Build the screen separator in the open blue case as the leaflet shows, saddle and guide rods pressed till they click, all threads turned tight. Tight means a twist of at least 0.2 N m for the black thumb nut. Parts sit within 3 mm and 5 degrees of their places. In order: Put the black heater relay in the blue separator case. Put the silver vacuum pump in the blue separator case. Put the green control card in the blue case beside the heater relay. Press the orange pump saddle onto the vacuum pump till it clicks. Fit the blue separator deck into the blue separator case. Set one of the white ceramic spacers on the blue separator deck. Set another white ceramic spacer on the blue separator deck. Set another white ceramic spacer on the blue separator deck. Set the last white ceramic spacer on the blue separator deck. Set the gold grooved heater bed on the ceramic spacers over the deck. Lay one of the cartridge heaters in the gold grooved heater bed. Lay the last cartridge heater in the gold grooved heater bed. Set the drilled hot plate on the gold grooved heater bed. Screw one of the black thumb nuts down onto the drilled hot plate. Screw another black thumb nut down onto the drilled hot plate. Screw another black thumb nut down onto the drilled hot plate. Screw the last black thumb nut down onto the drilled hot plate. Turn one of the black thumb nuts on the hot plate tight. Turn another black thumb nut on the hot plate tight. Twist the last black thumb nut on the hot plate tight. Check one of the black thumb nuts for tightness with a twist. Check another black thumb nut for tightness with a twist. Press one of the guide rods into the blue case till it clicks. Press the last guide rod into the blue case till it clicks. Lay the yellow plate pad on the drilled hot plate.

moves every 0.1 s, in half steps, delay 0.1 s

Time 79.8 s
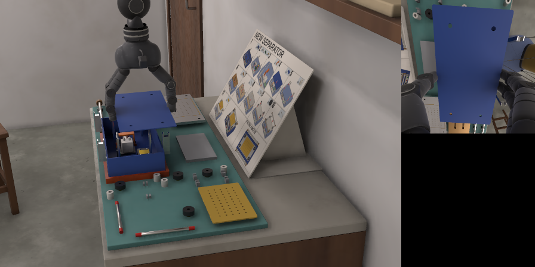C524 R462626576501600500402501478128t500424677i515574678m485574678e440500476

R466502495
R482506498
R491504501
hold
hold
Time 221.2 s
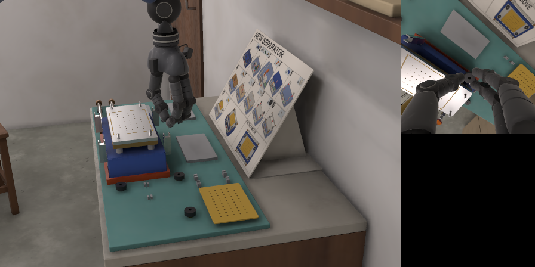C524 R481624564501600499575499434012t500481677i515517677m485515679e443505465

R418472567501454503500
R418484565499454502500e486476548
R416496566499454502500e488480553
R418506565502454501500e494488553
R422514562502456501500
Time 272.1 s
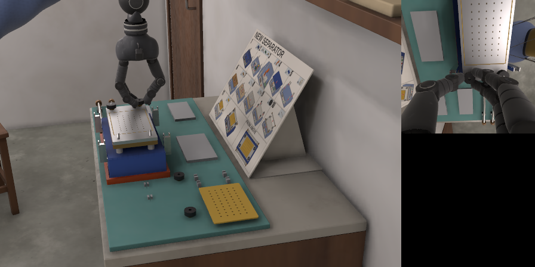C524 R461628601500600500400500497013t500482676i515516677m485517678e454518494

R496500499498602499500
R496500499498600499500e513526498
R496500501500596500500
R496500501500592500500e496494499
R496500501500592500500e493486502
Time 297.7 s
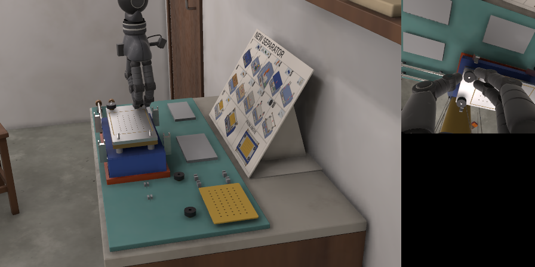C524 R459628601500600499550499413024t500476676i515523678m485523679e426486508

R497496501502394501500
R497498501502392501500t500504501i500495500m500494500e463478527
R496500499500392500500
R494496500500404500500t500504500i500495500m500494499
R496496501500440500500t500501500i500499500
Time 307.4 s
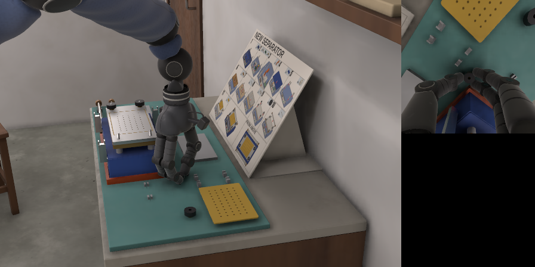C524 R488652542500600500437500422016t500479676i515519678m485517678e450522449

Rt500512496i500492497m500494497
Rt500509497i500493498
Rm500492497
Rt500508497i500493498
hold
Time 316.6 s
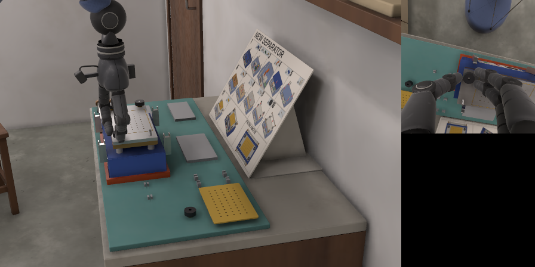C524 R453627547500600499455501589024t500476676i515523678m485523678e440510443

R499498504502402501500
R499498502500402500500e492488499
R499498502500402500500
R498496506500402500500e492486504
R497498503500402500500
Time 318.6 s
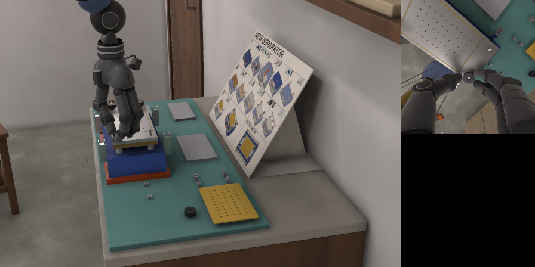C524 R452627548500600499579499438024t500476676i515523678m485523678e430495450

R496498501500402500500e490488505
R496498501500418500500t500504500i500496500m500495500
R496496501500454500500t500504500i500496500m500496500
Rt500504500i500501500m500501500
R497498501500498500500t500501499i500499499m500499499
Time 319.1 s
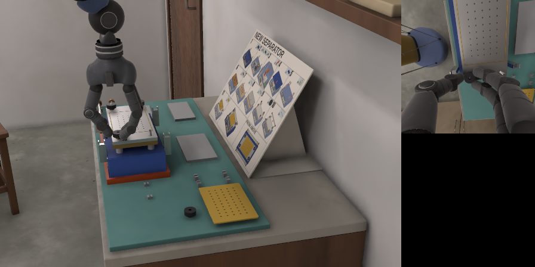C524 R452627547500600499600500507016t500480676i515519678m485518678e427492451

Rt500504498i500496498m500496498
Rt500505498i500494498m500494498
R497498503500516500500m500495499
R497498503500552500500e507506498
R498498506500582500500
R498498506498596499500m500495498
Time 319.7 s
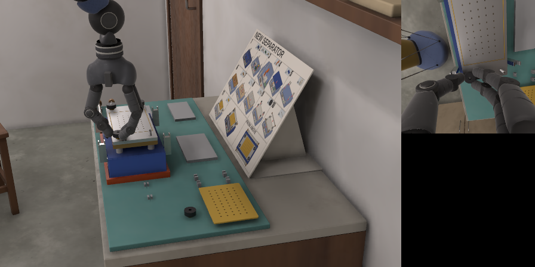C524 R452627547500600500600500492014t500482676i515518677m485517678e427492451

R499498504500598500500t500505498m500494498e513520492
R499498504500598500500t500506498i500495499m500493498
R499496504500598500500
R501498504498598499500t500507497e515518493
R501498503498598499500i500494498
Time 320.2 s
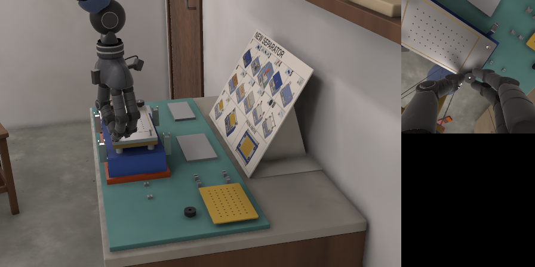C524 R452627548500600500557500418013t500482676i515518678m485517678e431497449

R499498502498598499500i500495498e511516491
R499498502500598500500
R500498500500598500500e512516489
R500498500500598500500
R499498502498598499500
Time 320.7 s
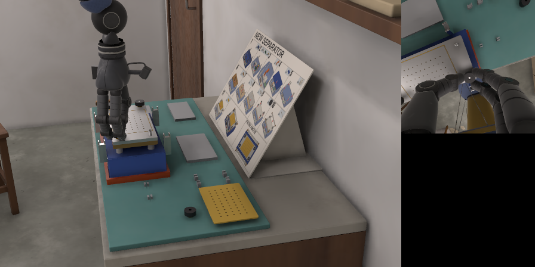C524 R453627548499600500472500404013t500481676i515517677m485516678e434500448

R500498500498598499500e509518493
R498498499498598499500
R498498499498600499500e510516491
R499498497500600500500
R498498499500598500500e510516489
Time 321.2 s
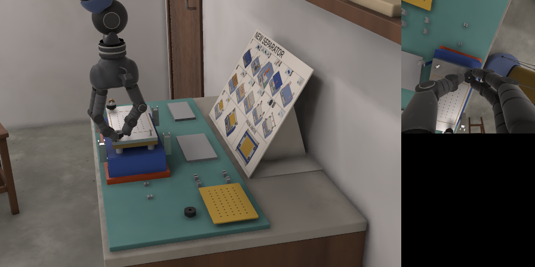C524 R453627548500600500407500462013t500481676i515517677m485516678e436504446

R496498499498598499500
R496498499498598499500e508514494
R496498499498598499500
R496498499498598499500e508514490
R496498499500598500500
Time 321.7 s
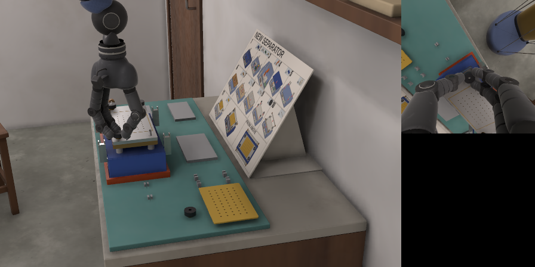C524 R453627547500600500413500549013t500481676i515517677m485516678e438508444

R494498498500598500500e508516490
R494498500498598499500
R494498500498598499500e508514496
R493498502500598500500
R493498502500598500500e508514494
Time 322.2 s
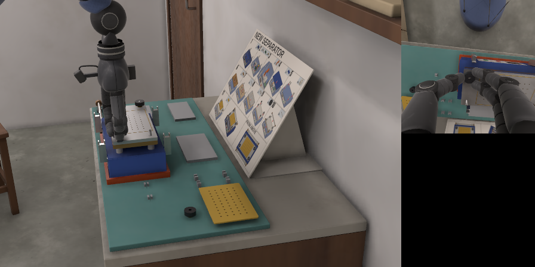C524 R453628547500600499483501599013t500481676i515517677m485516678e440511443

R493498502500598500500
R493498502498598499500t500504499i500497500m500496499e509514499
R495498502497598501500t500501500i500499500m500499500
R494498504499596502500t500499500i500501500m500501500e507512498
R494498504500566500500t500497500i500502500m500502500
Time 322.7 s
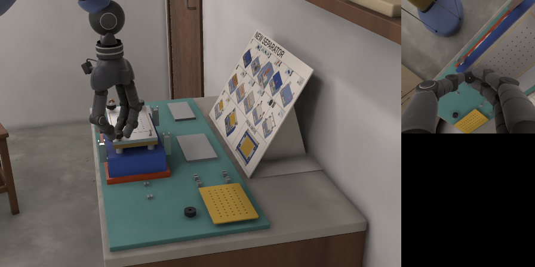C524 R452627547500600499566500575014t500481676i515518678m485517678e442514442

R495498502500528500500t500496500i500504500m500503500
hold
Rt500499499m500501499
R497498501500496500500m500501499
R499498502501468498500
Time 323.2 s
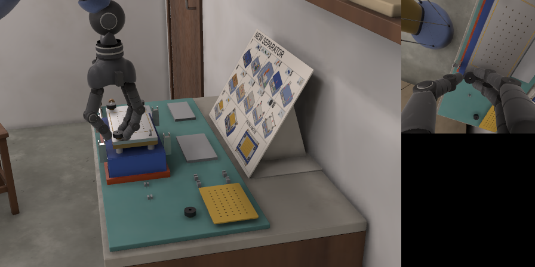C524 R452628547500600499585501552021t500477676i515522678m485521678e443515442

R501496503501430498500
R502496501500408500500t500499501m500502501e494492500
R500498500500402500500m500502500
R499498502500402500500t500498501i500501500e492488499
R499498502500402500500
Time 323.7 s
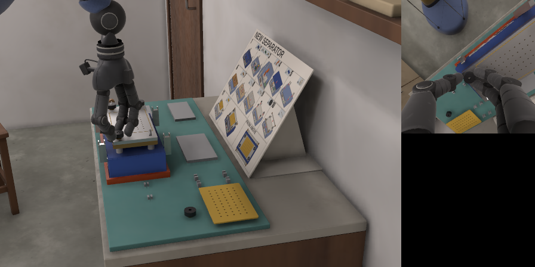C524 R452628547500600500541500591022t500477676i515522678m485522678e442513442

R499496502500402500500
R499498502500402500500e494492498
R499498502500402500500
R499496502501402498500e492488499
R499496502503402499500
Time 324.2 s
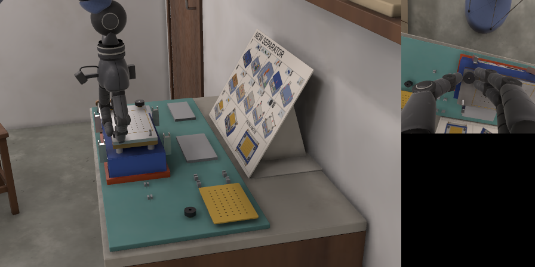C524 R453628547500600499455501589024t500476676i515523678m485523678e440510443

R499496502500402500500e492490499
R499500502500402500500
R498498506500402500500e494488506
R499496504500402500500
R497496503500402500500e492486504
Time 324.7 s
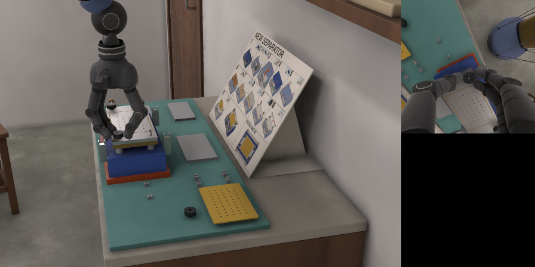C524 R453628547500600500402500520024t500476676i515523678m485523678e438507444

R497498503500402500500
R497498503500402500500e492488504
R497498503500402500500
R497498503502402501500e490488503
R497496503502402501500
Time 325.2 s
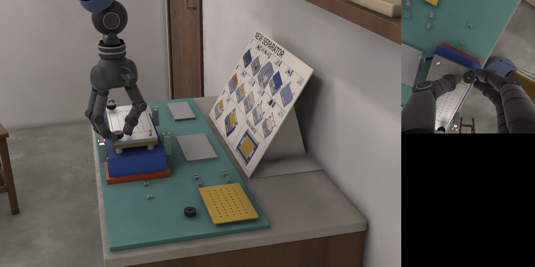C524 R453628548500600499423499436024t500476676i515523678m485523678e436503447

R495496502500402500500
R496498501500404500500e492488506
R497498503500402500500
R497496503503402499500e489486502
R496498501502402501500
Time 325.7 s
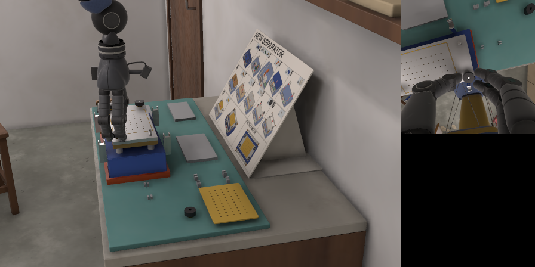C524 R453627548499600499501499400024t500476676i515523678m485523678e433499449

R496498501500402500500
R496498501500402500500e490488505
R496498501500402500500
R496496499500402500500t500501500i500498500m500498500e489486502
R496498501502402501500t500504500i500495500m500496500
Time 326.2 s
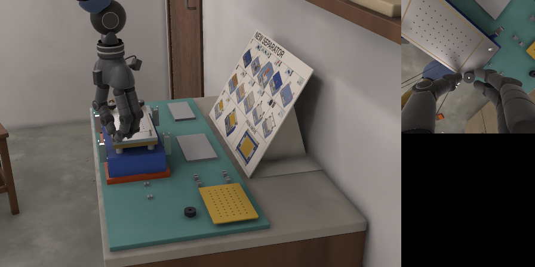C524 R452628548500600499579499438024t500476676i515523678m485523678e430495450

R496498501502402501500e489488502
R496498501500418500500t500504500i500495500m500496500
R496496501500454500500t500504500i500499500m500496500
Rm500501501
R497498501500498500500t500499500i500498499m500499500
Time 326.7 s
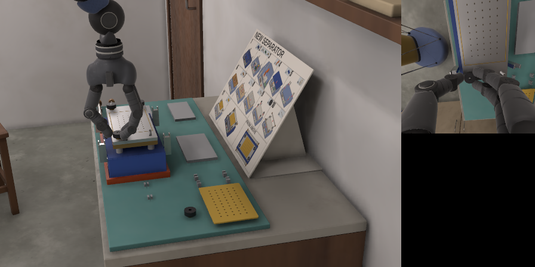C524 R452627547500600499600500507016t500480676i515519679m485519678e427492452

Rt500502499i500495499m500497499
Rt500505498i500493498m500495498
R497498501500516500500
R497498503500552500500
R499498504498584499500e512512496
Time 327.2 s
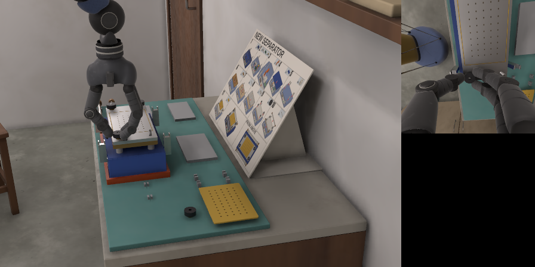C524 R452628547500600499600500504015t500481676i515518678m485519678e427492451

R499498504498596499500t500505498m500495499
R499498504499598497500t500506498
R499498502501598498500t500507497i500494498m500495498e512518489
R499498502500598500500m500495498
R499498502500598500500
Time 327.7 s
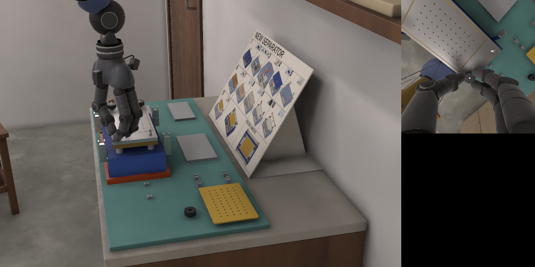C524 R452628548500600499570499429013t500482676i515517678m485518678e430495450

R499498502498600499500i500494498e513518492
R499498502498602499500
R499498502500602500500e511516491
R500498500500600500500
R500496500498598499500
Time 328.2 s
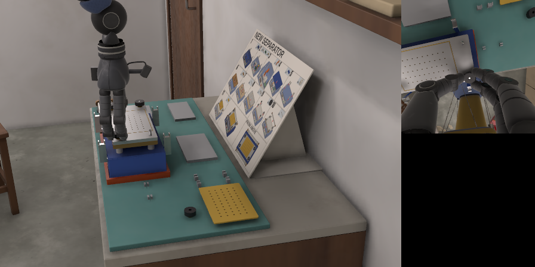C524 R453628548500600499487499401013t500481676i515517678m485517677e433500448

R500498500498598499500e511518491
R498498499500598500500
R498496499500598500500e508518488
R498498499500598500500
R498498499498598499500e510516491
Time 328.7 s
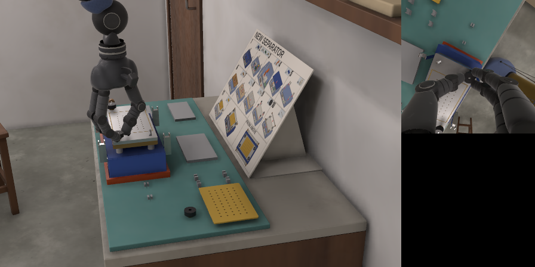C524 R453628548500600500415500448013t500481676i515517678m485517677e436504446

R498498499498598499500
R496498499498598499500e510516491
R496498499500598500500
R496498499500598500500e508514490
R496498499500598500500
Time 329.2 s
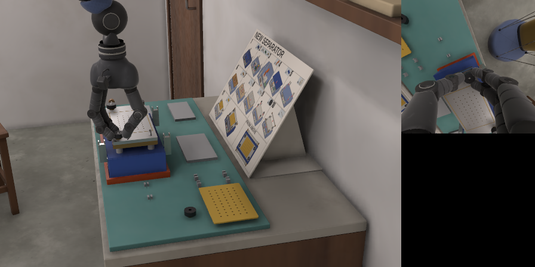C524 R453628547500600500406500534013t500481676i515517678m485517677e438508444

R494498498498598499500e509514493
R494498498500598500500
R494498500500598500500e507514492
R496498501500598500500
R495498502497598501500e509512499
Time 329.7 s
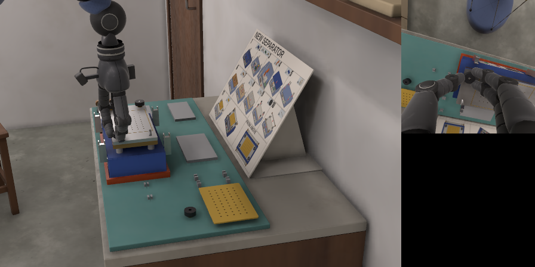C524 R453628547501600500467500594013t500482676i515517678m485518677e440511442

R495498502497598501500
R495498502498598499500e508514496
R495498502501598498500t500504499i500497499m500497499
R495498502500598500500t500501500i500499500m500499500e506512494
R495498502500594500500t500499500i500501500m500501500
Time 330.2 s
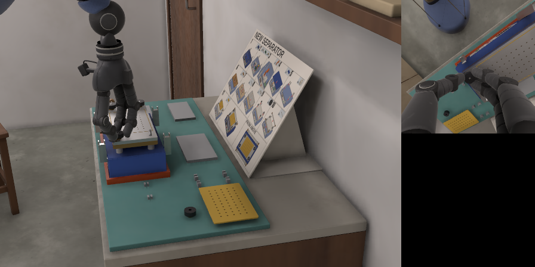C524 R452628547501600500553500585013t500482676i515517678m485518677e442514442

R495498502498564499500t500497500i500503500m500503500
Rt500497500i500503500m500503500
R497498501500504500500t500497500
Rt500499500i500502500
R497498501500496500500
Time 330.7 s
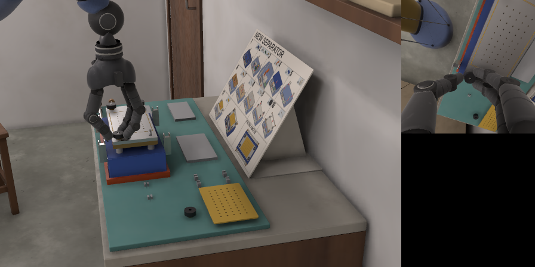C524 R452628547501600499585500552020t500478676i515520678m485521678e443515442

R499496502500464500500e497496497
R501496503500426500500
R501494503500406500500t500499500i500501500e492490497
R499496502500402500500m500501500
R500496500500402500500t500498500e492492497
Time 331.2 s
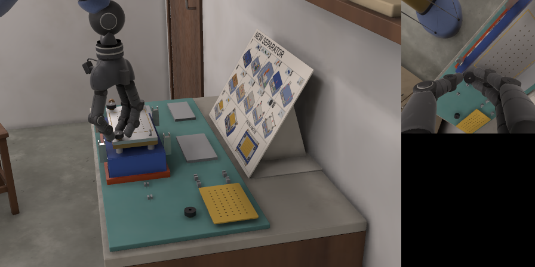C524 R452628547500600500555500584021t500478676i515522678m485521678e442514442

R500498500500402500500i500501500
R499498502500402500500e494490500
R499498504500402500500t500499501
R499498502500402500500e493490502
R499498502500402500500
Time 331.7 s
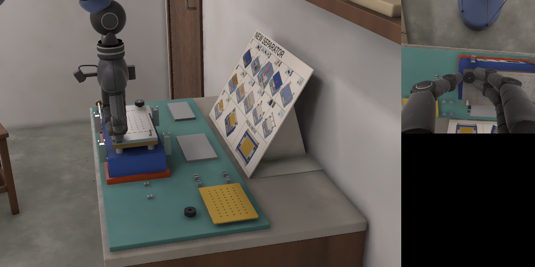C524 R453627547500600500469500595024t500476676i515523678m485522678e440511443

R499496502500402500500m500501500e493488502
R499496504500402500500
R499498504500402500500e492488504
R499498504500402500500
R499496504500402500500e493490502
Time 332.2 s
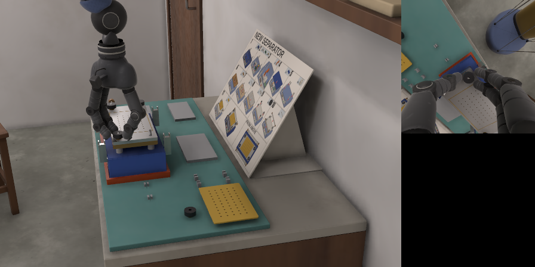C524 R453628547500600499406500535025t500475677i515523678m485523678e438507445

R499496504500402500500e493488502
R497498503500402500500
R497498503502402501500e491488501
R497498503502402501500
R497498501500402500500
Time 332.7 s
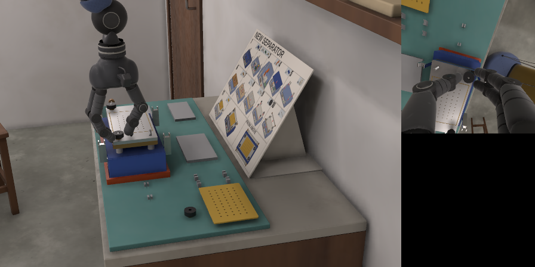C524 R453628548500600499414499449025t500475677i515523678m485523678e436504446

R495498502500402500500e492488504
R495496502500402500500
R495496502500402500500e489486502
R497498503502402501500
R497498503502402501500e491488501
